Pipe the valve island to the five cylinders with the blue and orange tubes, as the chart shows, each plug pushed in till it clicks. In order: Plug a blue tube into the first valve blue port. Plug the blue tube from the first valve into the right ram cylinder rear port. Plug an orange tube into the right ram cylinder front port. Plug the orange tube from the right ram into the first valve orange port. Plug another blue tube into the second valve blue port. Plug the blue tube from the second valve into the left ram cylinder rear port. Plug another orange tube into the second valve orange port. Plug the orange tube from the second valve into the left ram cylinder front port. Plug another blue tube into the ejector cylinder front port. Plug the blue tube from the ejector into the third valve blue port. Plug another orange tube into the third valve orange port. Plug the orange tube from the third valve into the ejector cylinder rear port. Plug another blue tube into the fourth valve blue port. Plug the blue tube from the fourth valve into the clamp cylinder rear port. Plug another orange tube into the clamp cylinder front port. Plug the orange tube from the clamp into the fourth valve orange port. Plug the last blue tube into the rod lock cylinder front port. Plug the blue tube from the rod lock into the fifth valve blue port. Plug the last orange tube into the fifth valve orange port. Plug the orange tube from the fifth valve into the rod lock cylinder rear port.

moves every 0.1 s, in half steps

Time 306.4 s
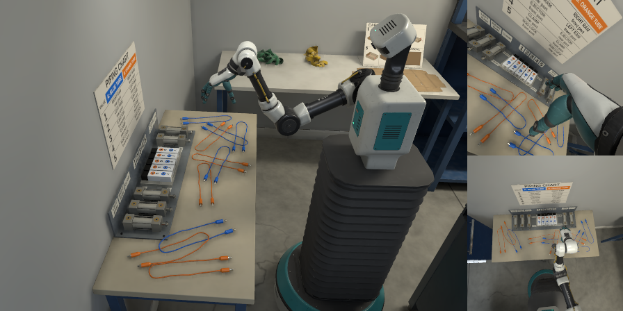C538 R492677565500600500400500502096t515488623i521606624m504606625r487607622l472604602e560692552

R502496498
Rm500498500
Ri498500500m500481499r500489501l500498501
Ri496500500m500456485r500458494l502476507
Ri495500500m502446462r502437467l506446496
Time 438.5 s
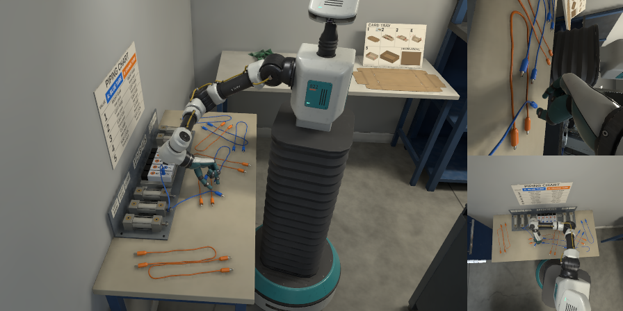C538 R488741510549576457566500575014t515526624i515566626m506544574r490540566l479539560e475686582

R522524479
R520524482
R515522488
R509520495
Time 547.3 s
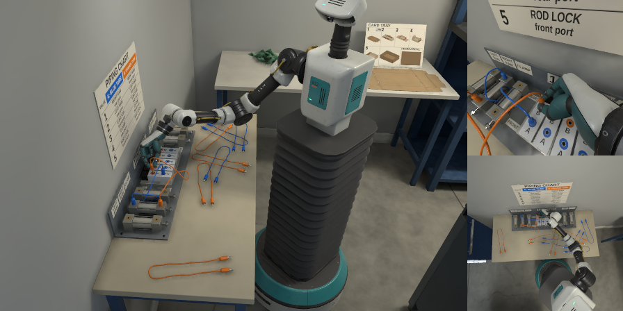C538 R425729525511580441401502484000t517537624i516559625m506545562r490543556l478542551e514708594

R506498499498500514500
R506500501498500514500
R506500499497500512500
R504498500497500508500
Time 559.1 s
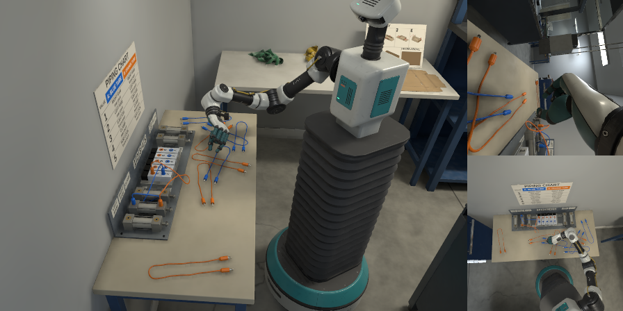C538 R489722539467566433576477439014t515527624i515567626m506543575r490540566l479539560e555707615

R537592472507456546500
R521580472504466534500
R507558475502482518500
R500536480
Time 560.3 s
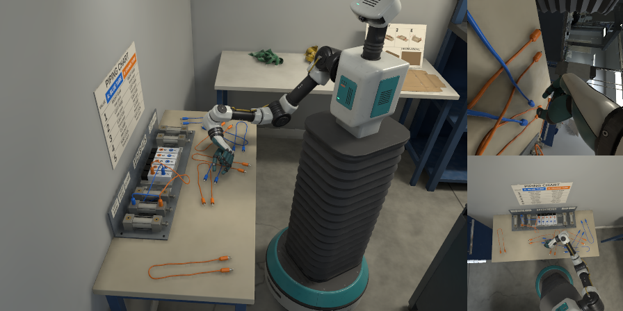C538 R492741531468560427592500460014t515527624i515567626m506543575r490540566l479539560e559713601

R495522474
R495524476
R496522484500500500500
R499518490
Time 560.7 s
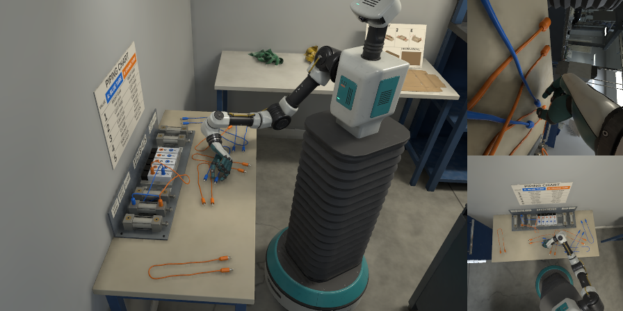C538 R491747527468560427592500460014t515527624i515567626m506543575r490540566l479539560e558713595

R502514498
R502510500
hold
hold
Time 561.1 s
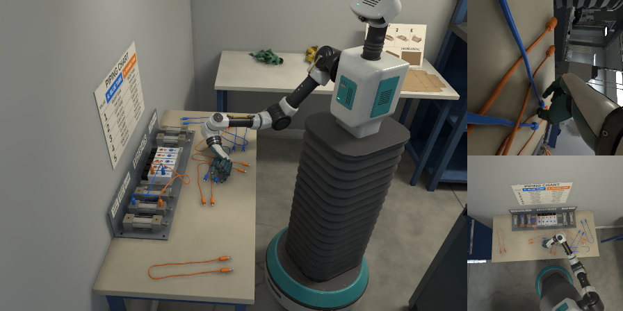C538 R491749527468560427592500460014t515527624i515567626m506543575r490540566l479539560e558713594

hold
R502498498
hold
R502496498i500500499
R502494500t501505500i500494500
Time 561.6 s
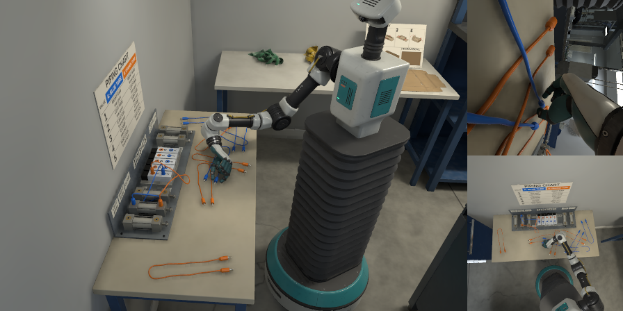C538 R491749527468560427592500460013t515527624i515567625m506543575r490540566l479539560e558713594

Ri500495500
Rt500505500i500495500
Rt500504500i501494500
Rt500504500
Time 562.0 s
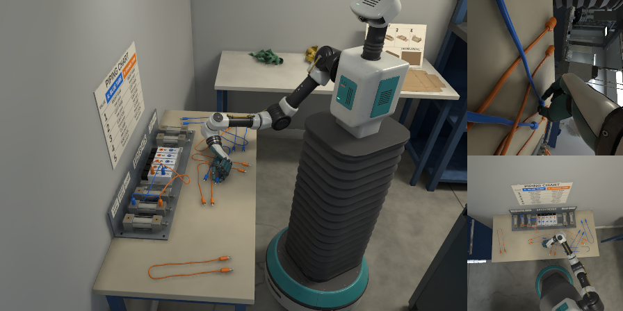C538 R491748527468560427592500460004t515533625i516560626m506543575r490540566l479539560e558713594

Rt500505500
Rt500509497i501490496m500500499r500500499l500500499
Rt502518493i503481492m500500497r500500497l501500497
Rt503526488i505474487
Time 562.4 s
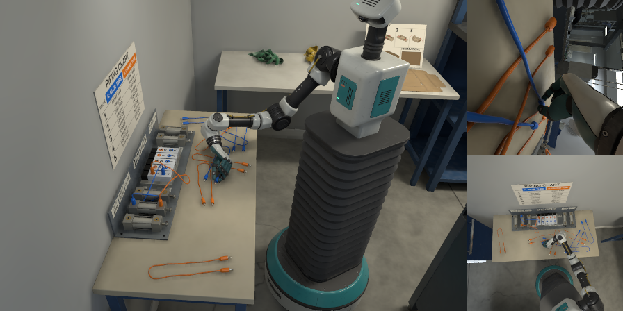C538 R491748527468560427592500460001t515535624i516558625m506543573r490540564l479539558e558713594

Ri505475488m500500497r500500497l501501497
Rt502518494i503482493m500500497r500500497
Rt501510497i502489496m500500497l500500498
Rm500500497r500500497l500500498
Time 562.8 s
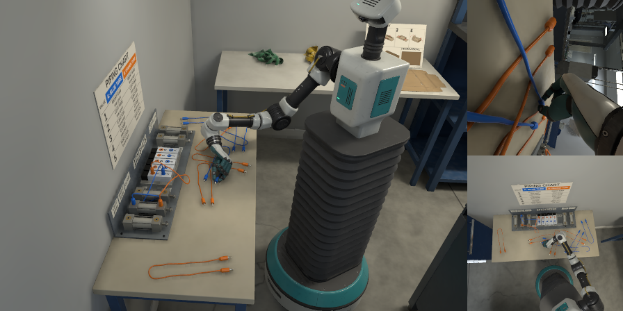C538 R491748527468560427592500460002t515534624i516558625m507544569r491540561l479540555e558713594

Ri502489496m500500497l500500498
Rm500500497r500501497l500501498
hold
Rm500500497r499501498l500501498
hold
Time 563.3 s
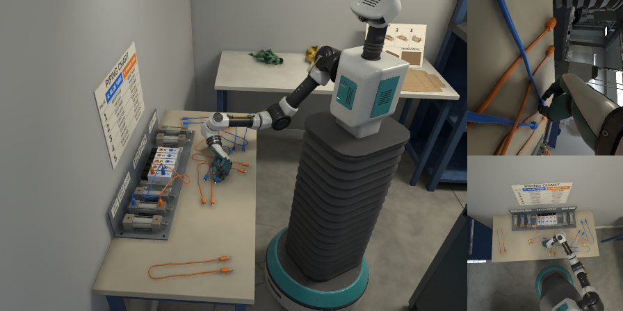C538 R491748527468560427592500460002t515534624i516558625m507544565r490541557l479541552e558713594

hold
Rm500501498r500502499l500501499
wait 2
Rt501505498i501495498
Rt500499500i500499500m500499501r500499500
Rt500498500i500502500
Rt500498500i500503500
